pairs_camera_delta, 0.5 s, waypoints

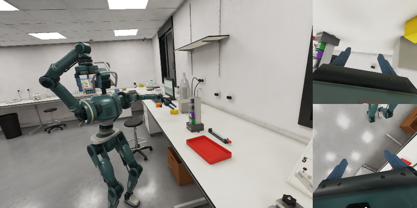R -368 -92 814, 9 97 24, 53 -25 81, 110. L 202 41 1618, 78 60 -19, 41 -25 88, 80. Base. Camera 1463, -9 -97 -24

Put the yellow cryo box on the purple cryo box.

R: position x=+0 y=+0 z=+0 | L: position x=-18 y=-27 z=+170 rotation rx=+1.8 ry=+17.1 rz=+3.7 | base forward=+0 left=+0 turn_left=+0.0
